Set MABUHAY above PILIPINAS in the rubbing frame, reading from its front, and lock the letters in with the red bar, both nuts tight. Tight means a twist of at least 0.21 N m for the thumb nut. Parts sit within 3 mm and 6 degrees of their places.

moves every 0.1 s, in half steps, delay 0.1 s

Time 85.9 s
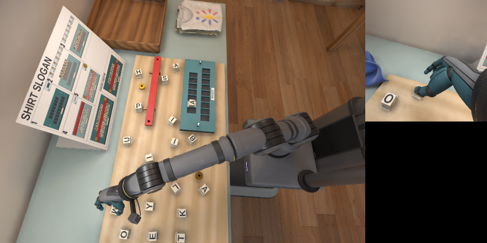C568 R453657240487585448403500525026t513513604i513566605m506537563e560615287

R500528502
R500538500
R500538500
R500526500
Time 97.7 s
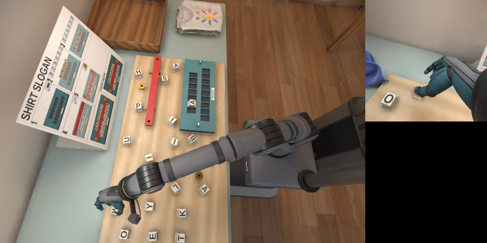C568 R453657240487585448403500525026t513513604i513566605m506537563e560615286

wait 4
R500512502
R500528502
R500538502
R500538502
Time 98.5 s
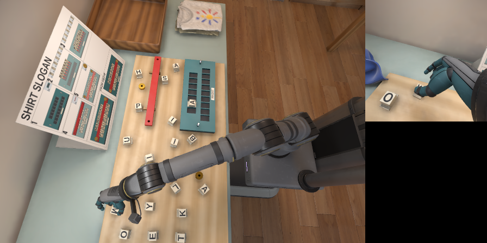C568 R453661240487585448403500525026t513513604i513566605m506537563e559616286

R500526502
hold
hold
hold
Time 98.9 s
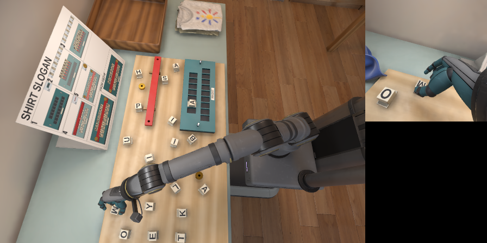C568 R453665240487585448403500525026t513513604i513566605m506537563e559616286

R500470502
R500444502
R500446502
hold
hold
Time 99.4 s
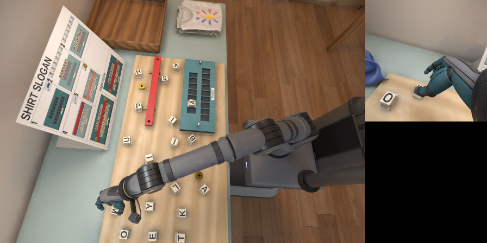C568 R453658240487585448403500525026t513513604i513566605m506537563e560615287

hold
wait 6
R500512502
R500526502
R500538500
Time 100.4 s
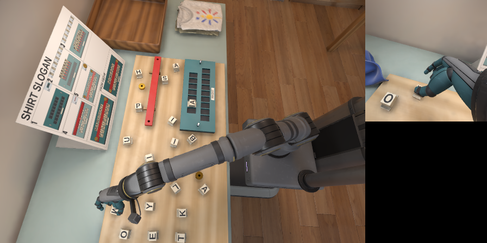C568 R453659240487585448403500525026t513513604i513566605m506537563e559615287

R502538500
R502526500
hold
R500502502
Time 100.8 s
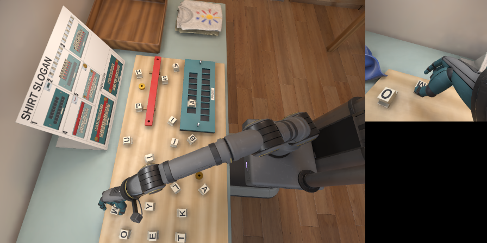C568 R453665240487585448403500525026t513513604i513566605m506537563e559616286

hold
hold
R500470502
R500444502
R500446502
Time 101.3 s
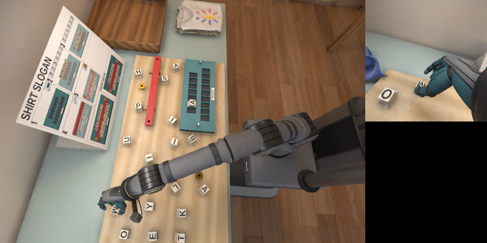C568 R453662240487585448403500525026t513513604i513566605m506537563e559616286

hold
hold
R500498502
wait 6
R500512502
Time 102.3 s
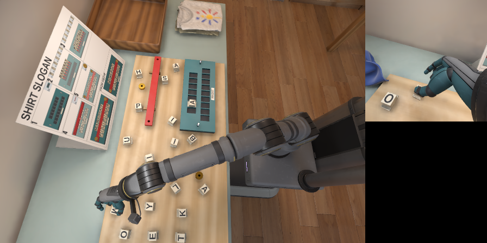C568 R453657240487585448403500525026t513513604i513566605m506537563e560615286

R500528502
R500538502
R500538500
R500524500
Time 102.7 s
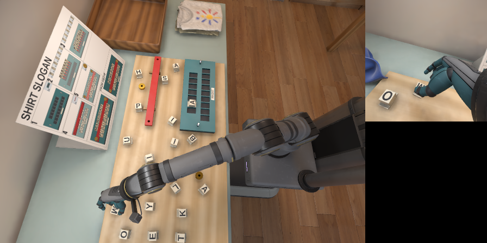C568 R453662240487585448403500525026t513513604i513566605m506537563e559615286

hold
R500502502
hold
hold
R500470502
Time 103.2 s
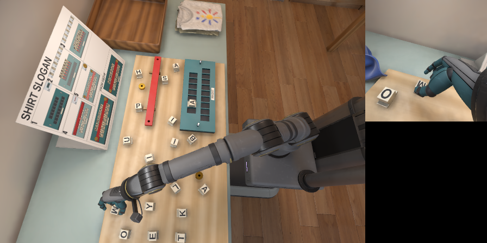C568 R453665240487585448403500525026t513513604i513566605m506537563e559616286

R500446502
R500448502
R500472502
hold
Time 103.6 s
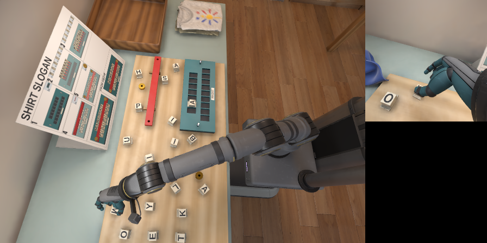C568 R453658240487585448403500525026t513513604i513566605m506537563e560615286

hold
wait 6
R500512502
R500528502
R500538502
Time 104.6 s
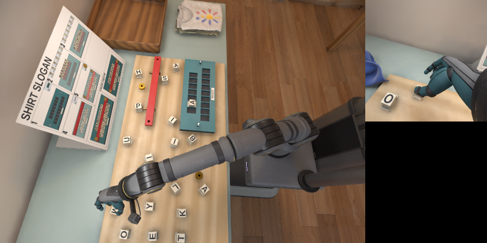C568 R453659240487585448403500525026t513513604i513566605m506537563e559615286

R500538502
R500524500
R502512500
hold
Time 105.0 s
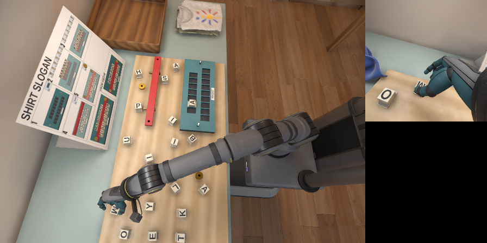C568 R453665240487585448403500525026t513513604i513566605m506537563e559616286

hold
R500498502
R500494502
R500470502
R500446502
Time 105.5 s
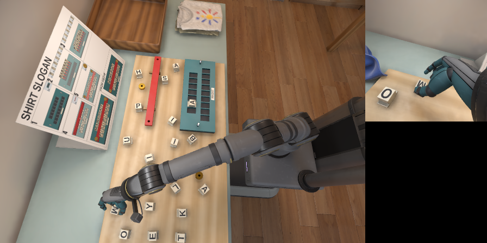C568 R453664240487585448403500525026t513513604i513566605m506537563e559616286

R500450502
R500472502
hold
hold
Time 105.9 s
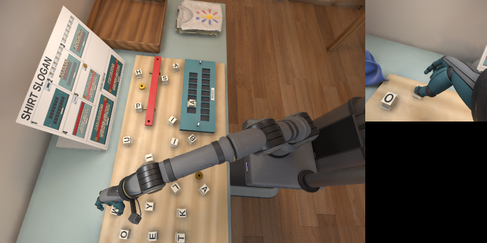C568 R453657240487585448403500525026t513513604i513566605m506537563e560615286

hold
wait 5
R500512502
R500528502
R500540502
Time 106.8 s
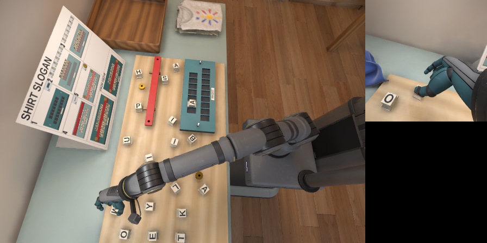C568 R453658240487585448403500525026t513513604i513566605m506537563e560615286

R500538502
R500524502
hold
hold
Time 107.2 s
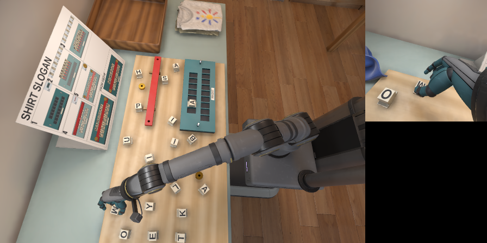C568 R453665240487585448403500525026t513513604i513566605m506537563e559616286

hold
R500470500
R500446500
R500448502
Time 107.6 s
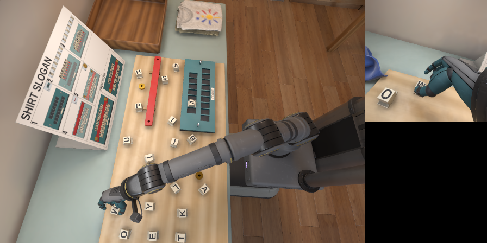C568 R453661240487585448403500525026t513513604i513566605m506537563e559615286

R500472502
hold
hold
hold
